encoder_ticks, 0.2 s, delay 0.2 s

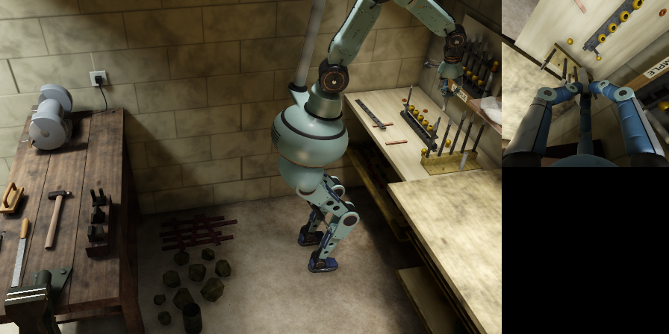R joints 17 6 111 9 45 -39, 426 -115 1015, 17 2 -99, 95 28 17, 11, tips 0 -13 147, 12 7 146, -12 7 147. Torso joints 242. Base. Camera -709 -1612 1963, 16 77 -62, 98 -20 0
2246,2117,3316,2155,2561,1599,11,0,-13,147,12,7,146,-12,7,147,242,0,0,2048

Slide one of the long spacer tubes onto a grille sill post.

2167,2192,3274,2130,2544,1706,0,0,-2,141,0,0,139,1,-1,138,242,0,0,2048
